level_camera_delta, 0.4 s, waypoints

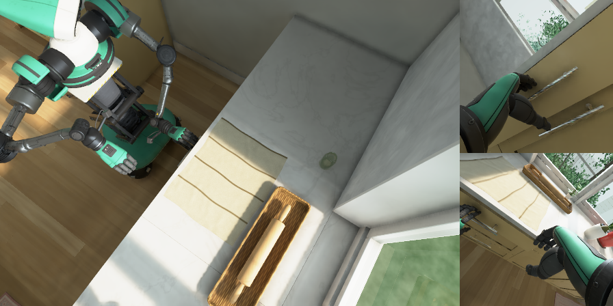R -431 1045 374, 0 100 1, 84 0 -55, 49, tips 15 15 125, 21 79 126, 4 79 125, -13 80 121, -28 82 109. L -219 1288 526, 70 54 -47, -45 84 30, 91, tips 15 6 125, 21 -100 125, 3 -100 125, -13 -101 122, -28 -99 105. Base. Camera 2082, -2 93 36, 100 2 0

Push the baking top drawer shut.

R501500500499501500499t500500500i500500500m500500500r500500500l500500500 L531500481500500501502t500499500i499497500m501500501r500500500l500499500 B500500500
